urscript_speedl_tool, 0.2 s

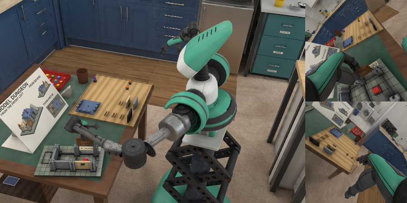R 155 940 1631, -1 100 0, -97 -1 23, 96, tips 15 -12 123, 21 106 124, 4 106 125, -13 107 122, -28 104 102. L -302 1115 1082, 0 100 1, 0 1 -100, 5, tips 15 -38 123, 24 -58 125, 6 -58 125, -10 -42 56, -22 -42 51. Base. Camera 1255, 2 62 78, 100 -4 0

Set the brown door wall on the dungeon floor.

speedl(in_tool([0.000, 0.000, 0.000, 0.00, 0.00, 0.00]), a=5) # right
rq_move(0) # right
set_thumb([0.000, 0.000, 0.000]) # right
set_index([0.000, 0.000, 0.000]) # right
set_middle([0.000, 0.000, 0.000]) # right
set_ring([0.000, 0.000, 0.000]) # right
set_little([0.000, 0.000, 0.000]) # right
speedl(in_tool([0.004, 0.006, 0.023, 0.12, 0.00, 0.08]), a=5) # left
rq_move(255) # left
set_thumb([0.000, 0.000, 0.000]) # left
set_index([0.000, 0.000, 0.000]) # left
set_middle([0.000, 0.000, 0.000]) # left
set_ring([0.000, 0.000, 0.000]) # left
set_little([0.000, 0.000, 0.000]) # left
set_base([0.000, 0.000, 0.00])
